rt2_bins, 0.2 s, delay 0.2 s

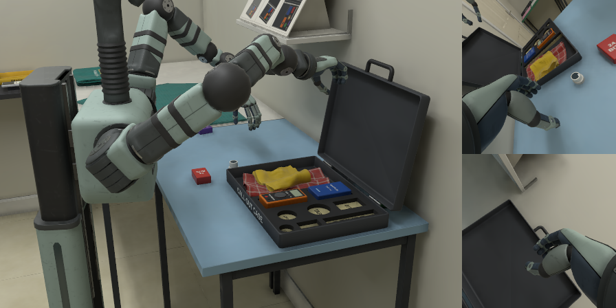R 586 68 1119, 47 30 -83, 69 46 56, 26, tips 13 20 104, 17 58 105, 3 58 105, -10 59 102. L 382 369 924, 0 -1 -100, -57 82 -1, 66, tips 13 0 105, 17 -79 105, 3 -79 105, -11 -79 102. Base. Camera 258 -1296 1484, 5 93 -37, 100 -6 -2

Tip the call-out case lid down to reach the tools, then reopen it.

0 150 135 144 133 119 109 174 128 128 128 128 128 128 128 128 128 128 128 128 128 128 128 128 128 128 47 128 128 128 128 128 128 128 128 128 128 128 128 128 128 128
